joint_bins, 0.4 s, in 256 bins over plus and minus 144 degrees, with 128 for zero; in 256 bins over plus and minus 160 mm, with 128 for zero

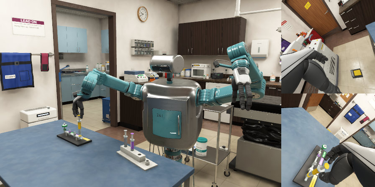R joints 136 45 -122 87 91 -115 141, 514 -406 174, 0 0 -100, -36 -93 0, 36, tips 14 22 124, 24 73 125, 6 73 125. L joints 134 60 -83 83 77 -99 38, 547 429 336, 0 0 -100, -94 -35 0, 96, tips 15 12 123, 21 -106 124, 4 -106 125. Torso joints 224. Base. Camera 1430 448 508, -88 -44 -17, -45 90 0

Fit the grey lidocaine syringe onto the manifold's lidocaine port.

135 124 128 136 130 131 121 97 129 128 129 128 128 128 128 128 128 128 128 128 128 128 128 128 255 128 128 128 128 128 128 128 128 128 128 128 128 128
